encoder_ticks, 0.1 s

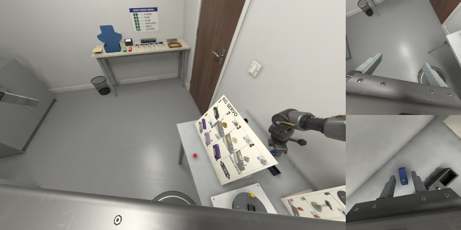R joints 80 49 -124 73 -66 -17 41, 465 -600 50, -9 -46 -88, -98 20 0, 42. L joints 33 131 -4 140 -58 21 -53, 334 469 522, 53 7 -84, -22 -95 -22, 110. Torso joints 837. Base. Head 5 50. Camera 127 6 729, 64 6 -77, 9 -100 0
2959,2609,637,2880,1294,1859,2514,42,2427,3540,2004,3645,1383,2285,1447,110,837,0,0,2048,2106,2617

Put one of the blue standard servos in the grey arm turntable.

2943,2604,638,2862,1311,1860,2504,42,2426,3540,2005,3645,1383,2285,1448,110,837,0,0,2048,2106,2617
